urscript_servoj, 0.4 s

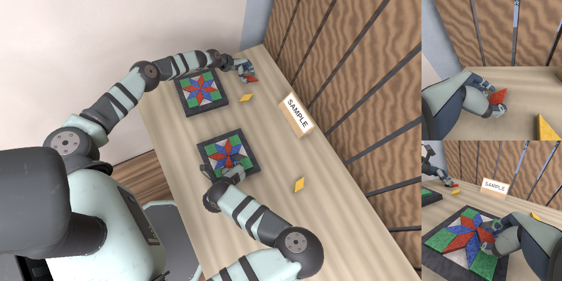R joints 100 11 59 124 52 57 40, 430 38 49, 15 57 -81, 97 -24 0, 13, tips 12 21 104, 12 57 105, 5 38 52, -9 36 47. L joints 81 33 57 37 1 -19 -18, 729 308 20, 25 -61 -75, -93 -37 0, 23, tips 13 -14 105, 13 -63 105, 5 -37 62, -8 -34 55. Torso joints 760. Base. Camera 234 -135 906, 21 31 -93, 83 -56 0
servoj([1.7485, 0.1885, 1.0227, 2.1633, 0.8995, 0.9988, 0.6946]) # right
rq_move(213) # right
set_thumb([0.012, 0.021, 0.104]) # right
set_index([0.012, 0.057, 0.105]) # right
set_middle([0.005, 0.038, 0.052]) # right
set_ring([-0.009, 0.036, 0.047]) # right
servoj([1.4098, 0.5818, 0.9939, 0.6431, 0.0185, -0.3304, -0.3183]) # left
rq_move(182) # left
set_thumb([0.013, -0.014, 0.105]) # left
set_index([0.013, -0.063, 0.105]) # left
set_middle([0.005, -0.037, 0.062]) # left
set_ring([-0.008, -0.034, 0.055]) # left
set_torso([0.760])
set_base([0.000, 0.000, 0.0000])

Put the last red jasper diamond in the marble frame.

servoj([1.7368, 0.1864, 1.0103, 2.1566, 0.8786, 1.0123, 0.6780]) # right
rq_move(255) # right
set_thumb([0.013, 0.031, 0.102]) # right
set_index([0.014, 0.047, 0.102]) # right
servoj([1.3992, 0.5806, 0.9961, 0.6414, 0.0137, -0.3208, -0.3138]) # left
rq_move(255) # left
set_thumb([0.014, -0.029, 0.102]) # left
set_index([0.014, -0.048, 0.103]) # left
set_middle([0.005, -0.037, 0.059]) # left
set_ring([-0.008, -0.034, 0.052]) # left
